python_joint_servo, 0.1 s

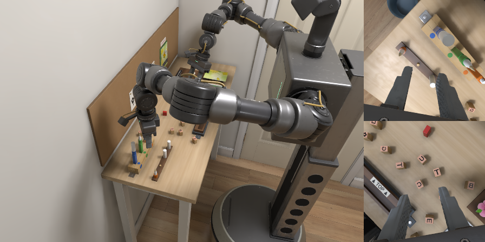R joints 98 46 -93 127 -70 -5 -59, 482 -202 154, 24 29 -93, 77 -63 0, 40. L joints 112 26 -119 89 -72 20 0, 580 243 163, 1 0 -100, 47 -88 0, 34. Torso joints 746. Base. Camera 333 948 923, 12 -74 -66, -98 -19 3
right.servo_j([1.716, 0.800, -1.623, 2.218, -1.220, -0.089, -1.033])
right.gripper.move(0.040)
left.servo_j([1.961, 0.447, -2.068, 1.557, -1.253, 0.345, -0.004])
left.gripper.move(0.034)
torso.move(0.746)
base.move(0.000, 0.000, 0.000)

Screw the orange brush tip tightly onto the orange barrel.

right.servo_j([1.717, 0.800, -1.622, 2.219, -1.221, -0.088, -1.032])
left.servo_j([1.944, 0.487, -2.054, 1.605, -1.253, 0.312, 0.468])
